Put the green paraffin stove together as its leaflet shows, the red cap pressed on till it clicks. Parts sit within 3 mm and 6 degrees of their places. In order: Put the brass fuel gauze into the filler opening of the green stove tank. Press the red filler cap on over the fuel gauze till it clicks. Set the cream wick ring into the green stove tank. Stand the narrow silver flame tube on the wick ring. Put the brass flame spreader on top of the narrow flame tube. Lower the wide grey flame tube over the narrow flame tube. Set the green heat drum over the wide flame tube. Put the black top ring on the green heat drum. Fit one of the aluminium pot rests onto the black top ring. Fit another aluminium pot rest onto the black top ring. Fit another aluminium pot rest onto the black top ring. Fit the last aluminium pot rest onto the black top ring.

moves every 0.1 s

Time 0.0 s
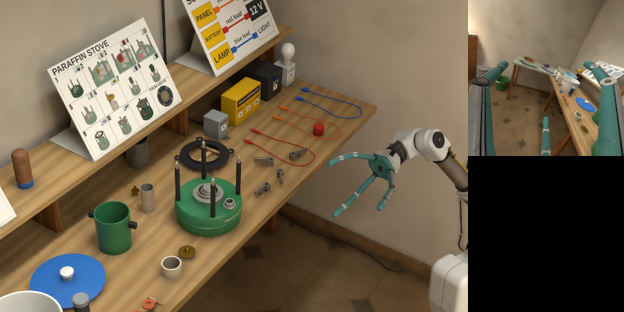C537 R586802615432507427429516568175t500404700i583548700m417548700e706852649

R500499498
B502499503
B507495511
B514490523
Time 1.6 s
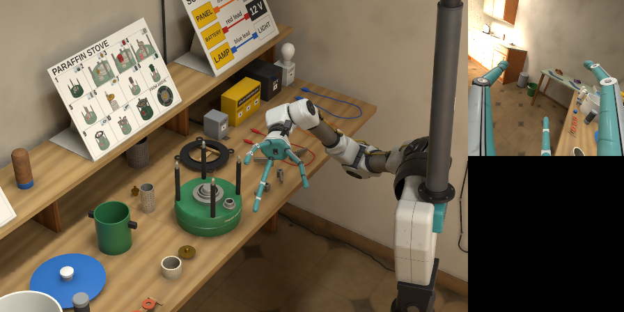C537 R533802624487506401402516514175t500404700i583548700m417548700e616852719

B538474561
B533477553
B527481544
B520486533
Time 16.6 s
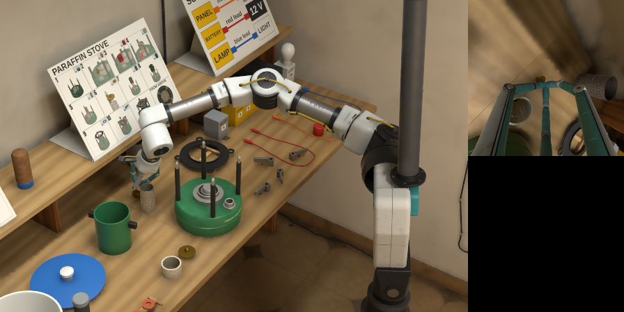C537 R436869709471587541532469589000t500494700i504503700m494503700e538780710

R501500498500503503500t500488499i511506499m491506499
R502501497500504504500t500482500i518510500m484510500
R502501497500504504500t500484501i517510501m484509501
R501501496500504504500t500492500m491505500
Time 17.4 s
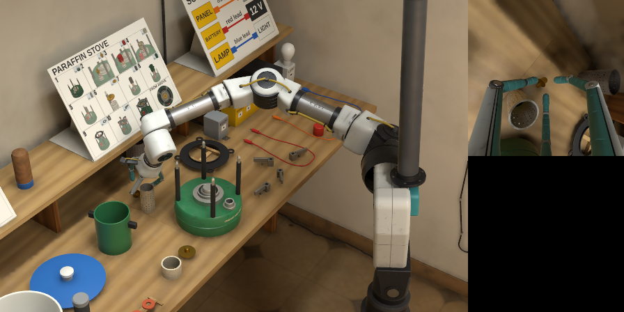C537 R436871708467584543542472586040t500474699i523513700m477513700e538780710

hold
hold
R501499498
hold
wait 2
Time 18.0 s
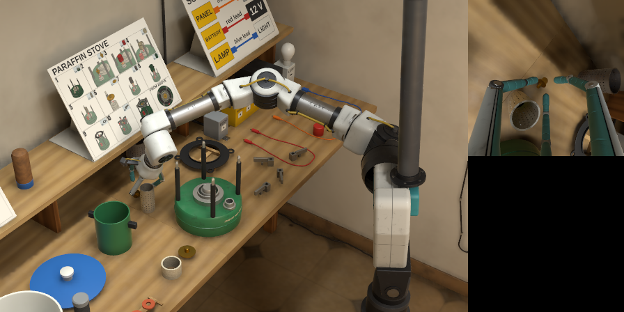C537 R436871707467584543544473586040t500474699i523513700m477513700e537780710

R499504502
R498509505
R496514507
R495515508
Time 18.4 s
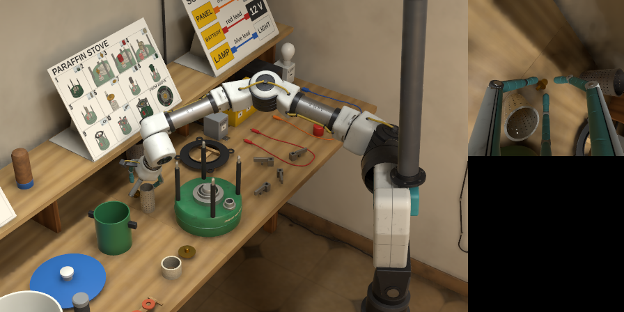C537 R435874709467584543544473586040t500474699i523513700m477513700e537782710

R495514507
R495513507
R497509504
hold
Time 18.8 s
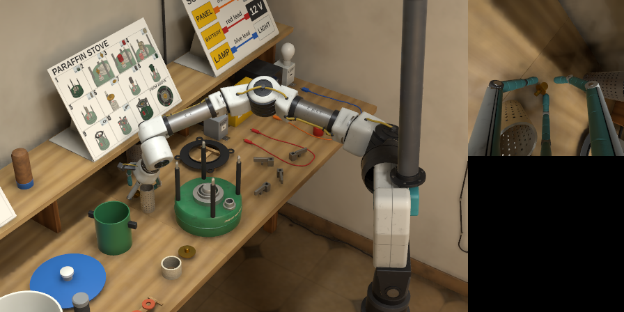C537 R433879712467584543543473586039t500474699i523513700m478513700e536786709

hold
Rt500502500i497498500m502498500
Rt500508500i495497500m504497500
Rt500509500
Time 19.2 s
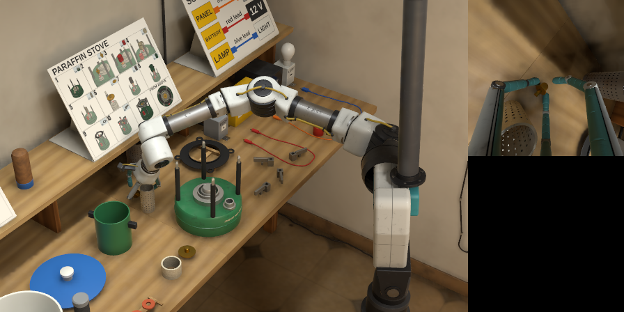C537 R433879712467584543543473586031t500479699i519511700m480511699e536786709

Rt500504500i495497500m504498500
Rt500502500i496498500m504498500
Rt500502500i497498499m503499499
Rt500507498i492496497m508496497
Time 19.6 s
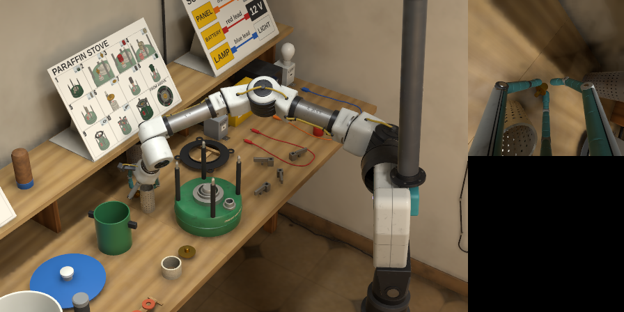C537 R433879712467584543544473586021t500483699i514508699m484509699e536786709

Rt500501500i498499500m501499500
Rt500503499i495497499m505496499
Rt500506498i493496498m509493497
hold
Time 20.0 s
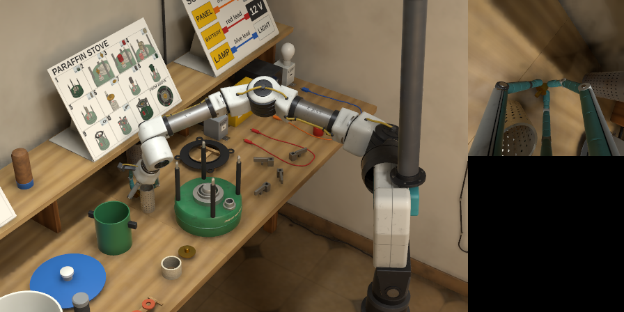C537 R433879712467584543544473586014t500485698i508505697m487509699e536786709

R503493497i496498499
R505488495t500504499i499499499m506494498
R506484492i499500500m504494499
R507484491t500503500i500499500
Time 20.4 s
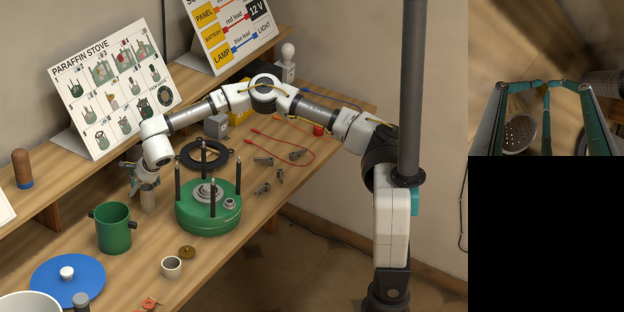C537 R434877711467584543544473586014t500485698i508505697m487509699e536784709

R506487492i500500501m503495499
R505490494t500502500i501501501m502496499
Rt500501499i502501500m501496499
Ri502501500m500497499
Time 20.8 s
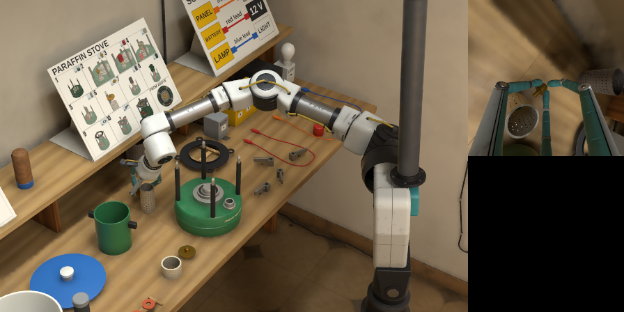C537 R435873709467584543544473586016t500484699i509505698m486508699e537781710

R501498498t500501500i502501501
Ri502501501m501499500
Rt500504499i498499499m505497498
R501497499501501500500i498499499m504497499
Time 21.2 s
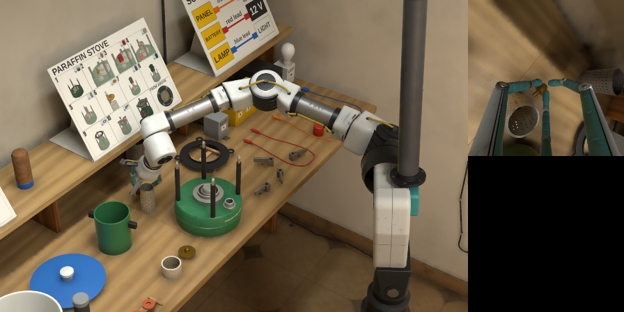C537 R435873709467584543544473586016t500484699i510506698m486509699e537781710

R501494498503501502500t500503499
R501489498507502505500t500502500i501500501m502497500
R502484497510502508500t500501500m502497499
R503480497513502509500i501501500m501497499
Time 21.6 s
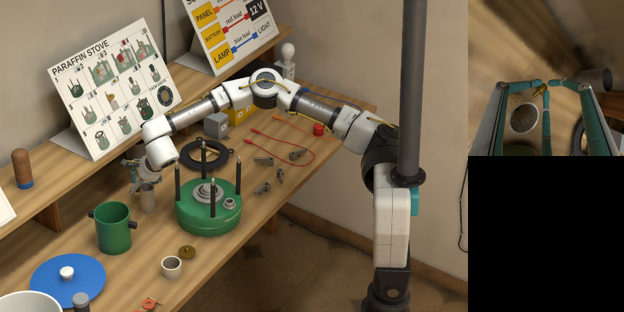C537 R435870709464579549546470583016t500484699i510505699m486509700e537779708

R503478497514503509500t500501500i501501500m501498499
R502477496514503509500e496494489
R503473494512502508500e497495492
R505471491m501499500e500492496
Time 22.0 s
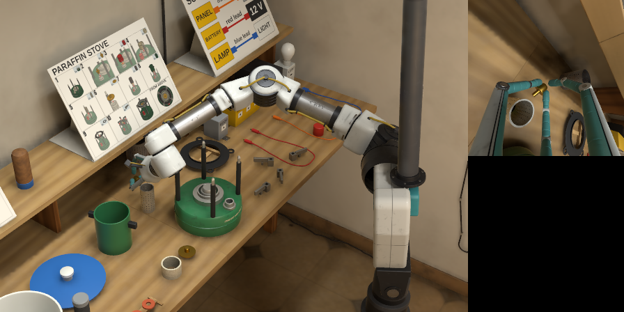C537 R435862709458566562552462576018t500484700i511506699m485508699e536775705

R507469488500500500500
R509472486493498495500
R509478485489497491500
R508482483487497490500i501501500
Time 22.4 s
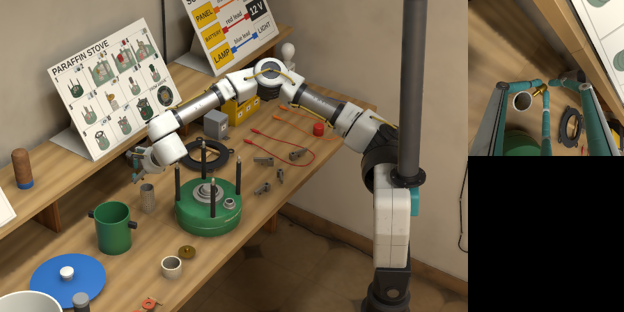C537 R438852703460572557549465580018t500484700i511506699m485509700e539769707

R508488476486498490500
R508493467487498491500
R508503459490499493500
R507512455493500495500
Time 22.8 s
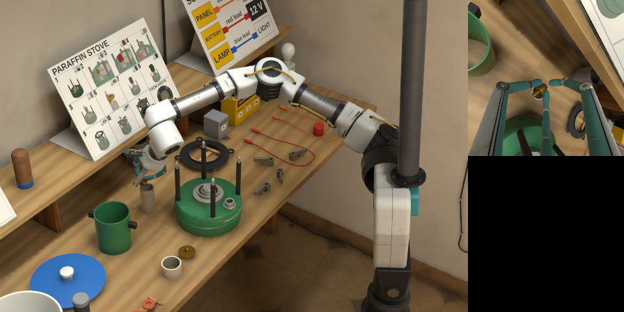C537 R441852691467583545544472585019t500484700i512507699m485509700e539770707

R507522457493500495500
R508529463491499493500
R509535471489499492500
R508538477488499491500
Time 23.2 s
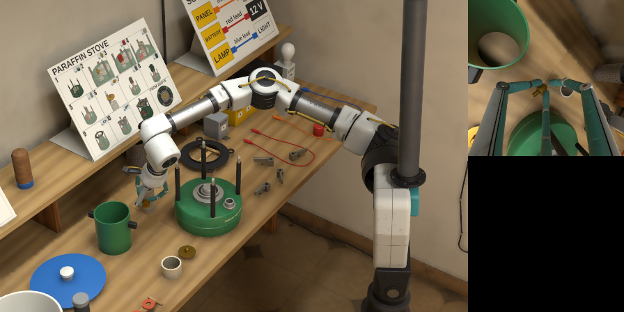C537 R444863678474590535541478588019t500484700i512507699m485509700e535775703

R507536483489499492500
R506532487491499494500
R504525492
R503519496497499498500
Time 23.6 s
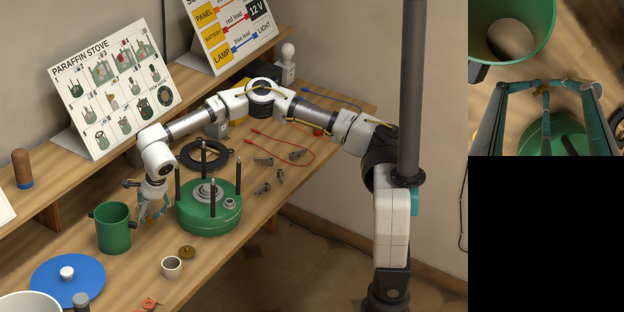C537 R446874674480594526539483590019t500484700i512507699m485509700e533784703

R501510498
R501504499
hold
hold
R501501499
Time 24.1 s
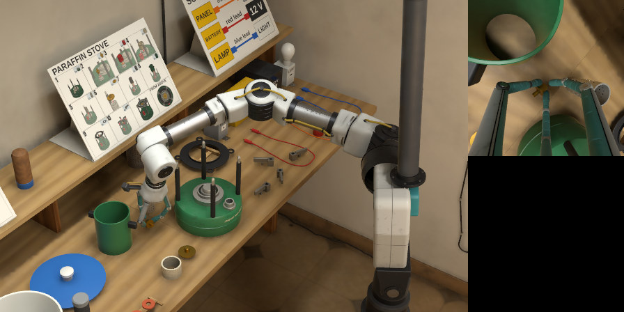C537 R446877673481595525538484591019t500484700i512507699m485509700e533786703

R501504499
R501506499
R501506499t500501500
Rt500501500m501500500
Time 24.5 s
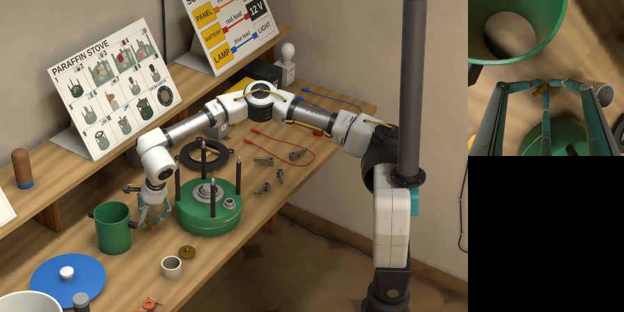C537 R446879673481595525538484591019t500484700i512507699m485509700e533787703

R501501499t500499500m499500500
Rt500498500i501501500m499501500
Rt500497500i502501500m498501500
Rt500497500i504502500m497501500
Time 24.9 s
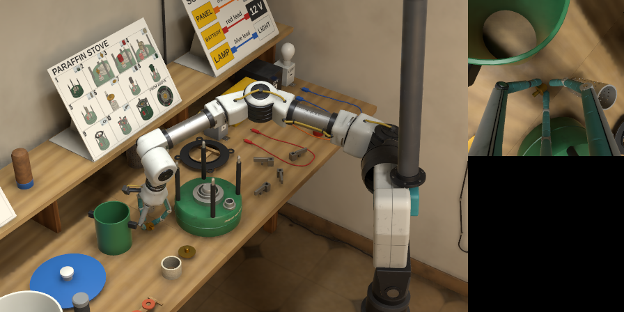C537 R446879673481595525539484591022t500482700i513508699m484510700e533787703

Rt500495500i507504501m495502500
Rm497502500
Rm498501500
hold
R501498499
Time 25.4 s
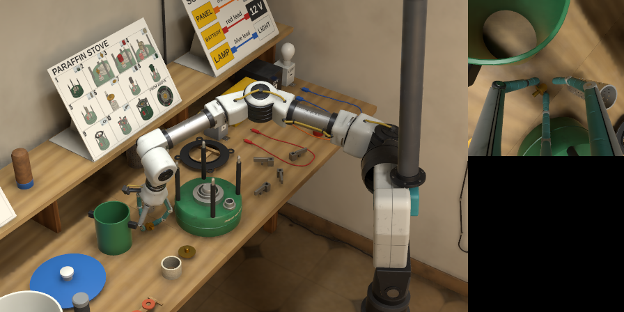C537 R446879673481595525538484591033t500477700i519512700m480512700e533787703

R502493497
R504487495501500501500t500501500m501500500
R506484493504500504500
R508486491508500506500i499499500m501499500e499484493
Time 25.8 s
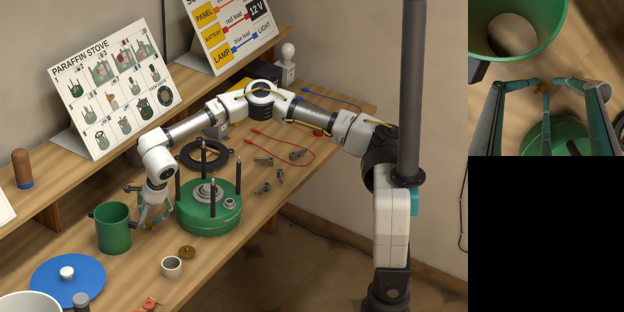C537 R447876672479594526539483591033t500478700i520512700m480512700e533785703

R510491488512500509500t500501500m501499500
R511494487515500511500t500502500i498498500m502498500
R512497486517501513500t500505498i495497498m506497498
R512498487517501513500t500503500i498499500m502499500
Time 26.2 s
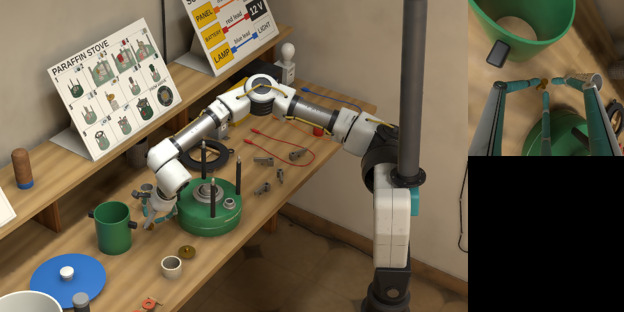C537 R450874670468585541542474587026t500480699i517510699m483510699e532778698

R511500487517500513500t500503499i496498499m504498499
R510502488517500513500t500505499i494496498m506496498
R509505488517500513500t500501500i499500500m501500500
R508507488517501513500t500503499i496498499m504498499
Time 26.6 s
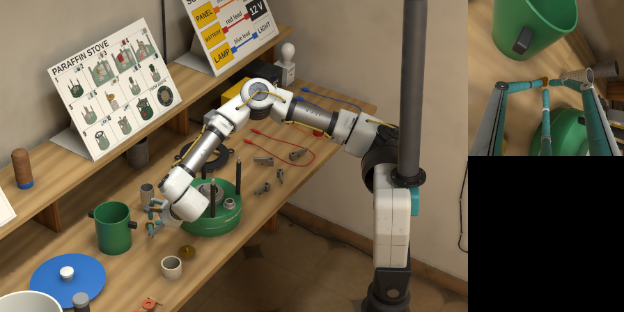C537 R452874667455569557547464581015t500485698i512507698m488507698e529776687

R508509488517501513500t500499501i502501502m498501502
R508511488517500513500t500501500i499499500m502499500
R507510489515500512500t500505499i494496498m506496498
R505508491513500510500t500499500i499500500m501500500
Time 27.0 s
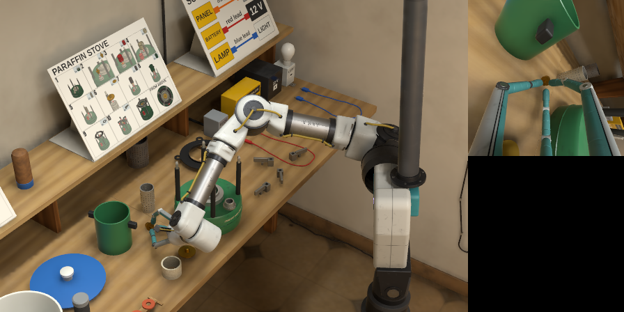C537 R454876664446549569553456573011t500487698i510506698m490506698e525781673

R504504494508500507500t500502499i496498499m504498499
R502501497t500497502i505503502m495503502
hold
R501499500501500500500
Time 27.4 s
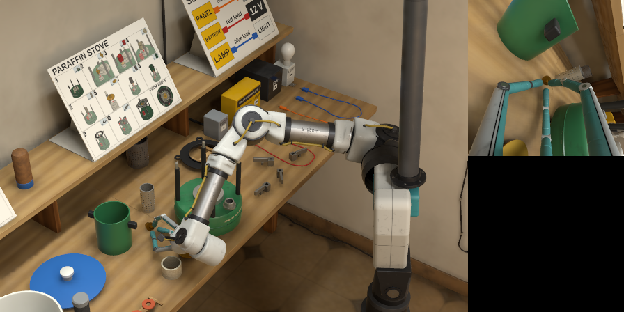C537 R454877663444541572556455569013t500486699i511506698m490506699e524784667

hold
R500500500
R498502503
R496505507e499510506
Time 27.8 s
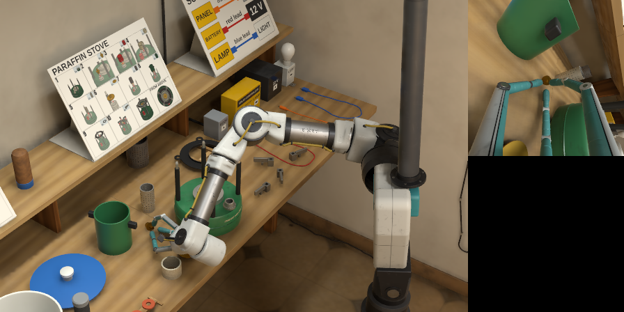C537 R454877663444540572556454569017t500485700i513508699m487508699e524784667

R493506510e499513511
R492505511e500512514
R495502508e500509510
R498500504
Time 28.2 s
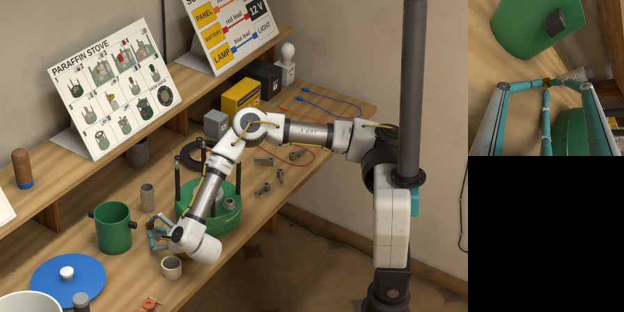C537 R452879667444540572556454569017t500485700i513508699m487508699e524788671

hold
Rt500504499i498499500m502498500
Rt500506499i496498500m504497500
Rt500505500
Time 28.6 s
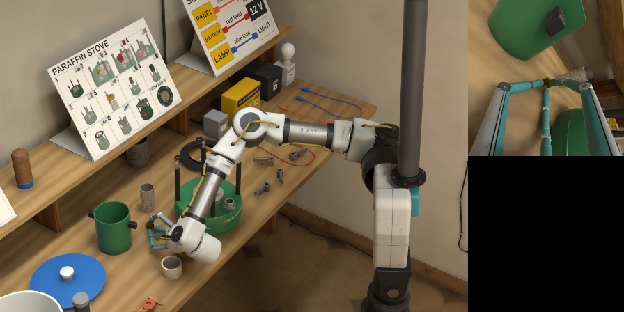C537 R451880667444540572556454569012t500488699i511507699m489506699e524788672

Rt500504500i496498500m504498500
Rt500504500i496498500m504498500
Rt500501500i500499500m501500500
Rt500503499i495497498m505497498
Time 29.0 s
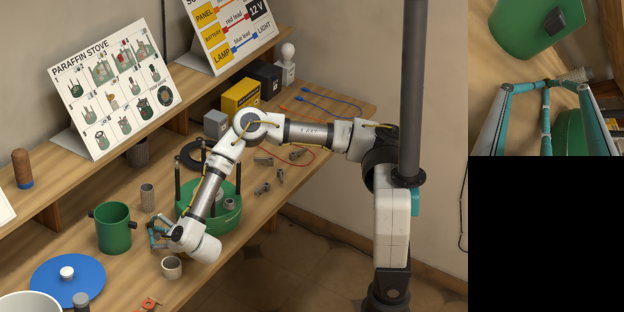C537 R451880667444540572556454569006t500491700i509505700m492505700e524788671

Rt500508497i490494495m510494495
R501497499t500511496i486492494m514491494
R501489499t500510496m513492494
R501480499
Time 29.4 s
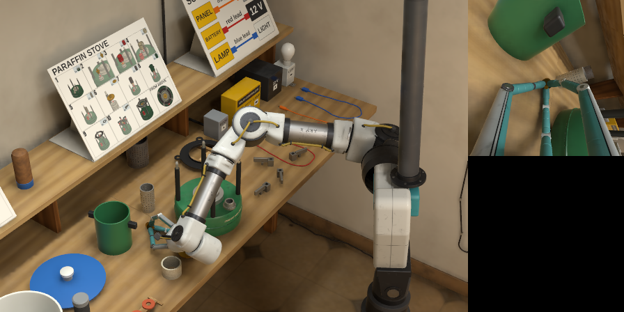C537 R451879667444540572556454569004t500493699i508505699m493504699e524787672

R501477499
R501481499
R501488499
hold
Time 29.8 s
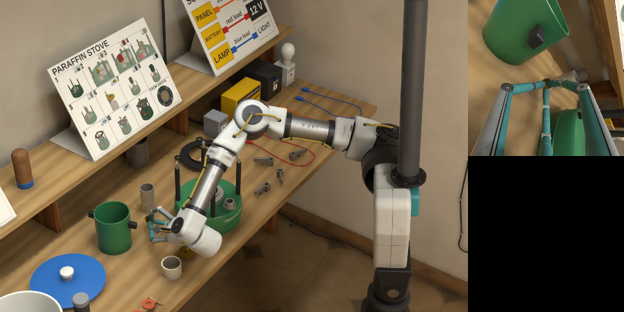C537 R451873667444540572556454569004t500493699i508505699m493504699e525782673

hold
hold
R506490499497502501500
R512480499492503502500
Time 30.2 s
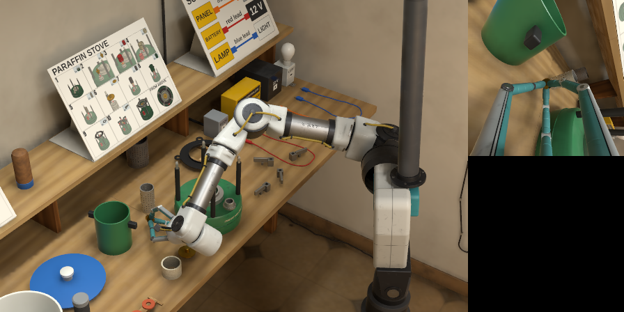C537 R452871667444542572557456569004t500493699i508505699m493504699e525782673

R519466500486506504500
R523459502480508505500
R525456503477510506500
R524457505475512506500
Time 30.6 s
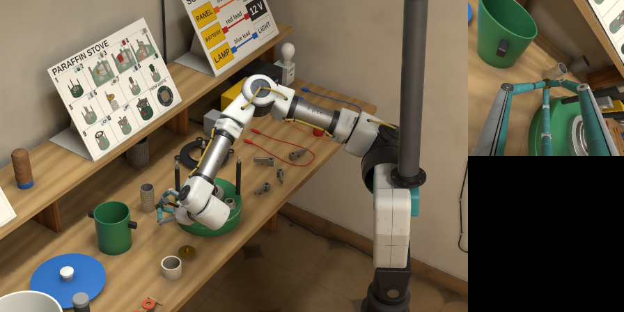C537 R460858668448555565566477572004t500493699i508505699m493504699e530771686

R523459506475514506500
R522461507475515505500
R521463507475516505500
R521464508475517504500
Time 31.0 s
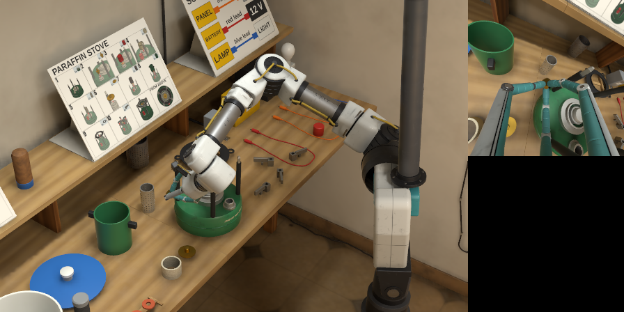C537 R468846670455570555579503562004t500493699i508505699m493504699e538764703

R521467508476518503500
R521468509477518502500
R522470509477519501500
R523471510478519501500e527499534
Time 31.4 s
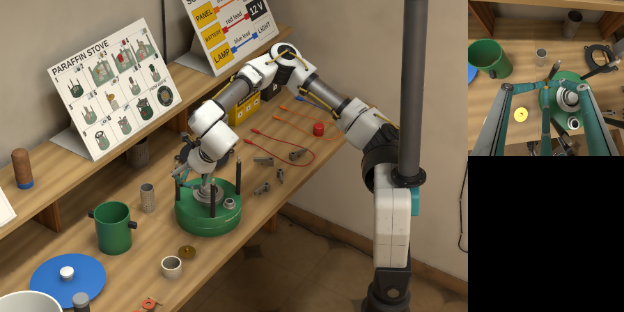C537 R476836673463583541590520539004t500493699i508505699m493504699e548762716

R524473510478520500500e528500533
R526476510479521499500
R529482510479521498500
R532487511480522497500
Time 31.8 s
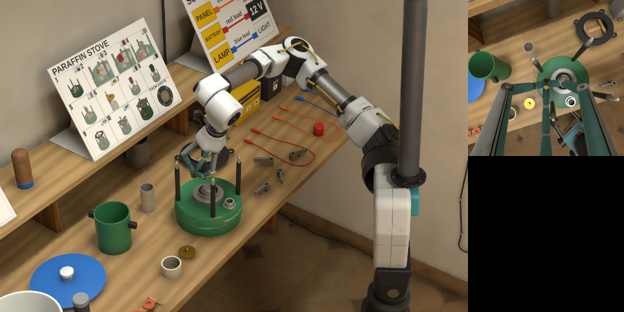C537 R486829676473593526596526510004t500493699i508505699m493504699e557763727

R534495510481522496500
R535504509481523495500
R535515506482523494500i486494494
R533523504482523493500
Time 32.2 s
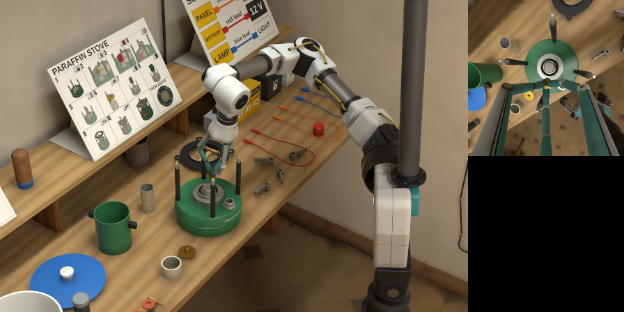C537 R499832678483598510596519478004t500493699i508505699m493504699e566768737

R531531500483522492500
R527537498485521492500e520527520
R521536496488517493500e516522515
R514531496492512495500i487492495m513492494
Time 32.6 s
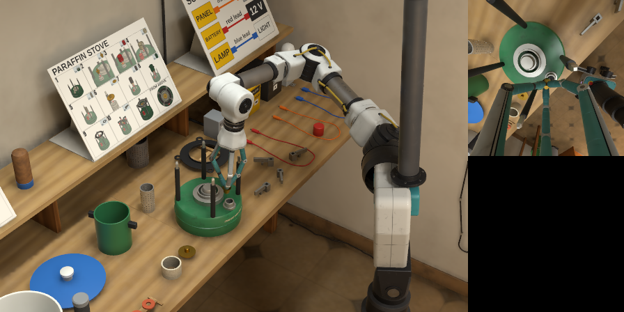C537 R508845677492600496588505453004t500493699i507505699m493504699e573777744

R508521496495506496500
R504513497
hold
hold
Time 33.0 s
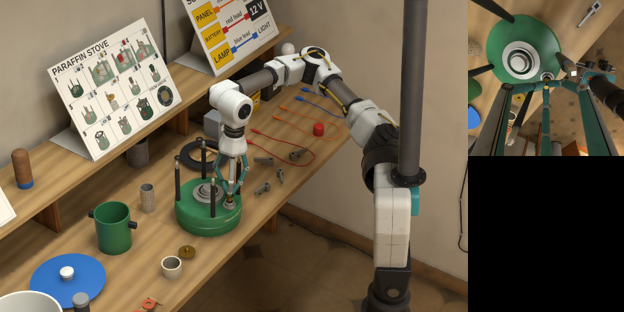C537 R510850676495600493587501450004t500493699i508505699m493504699e574780745

R501499499
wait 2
R501502499501500501500
R501504498502500501500
R501507498503500501500
R501509498
